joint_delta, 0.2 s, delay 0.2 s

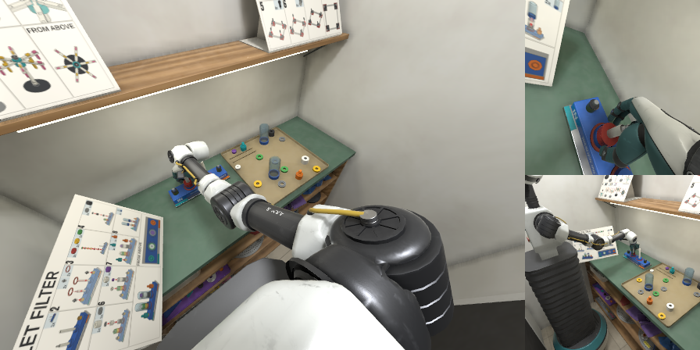R joints 50 -8 41 16 -59 -37, 662 -83 76, 0 0 -100, 80 60 0, 46, tips 15 15 124, 23 76 125, 6 76 125, -10 41 59, -22 40 54. Torso joints 441. Base. Head -38 50. Camera 54 -50 720, 50 -40 -77, -62 -79 0

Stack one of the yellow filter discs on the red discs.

R493498544492465512504t500499500i500502500m500504500r500500503l501498506 B500500500
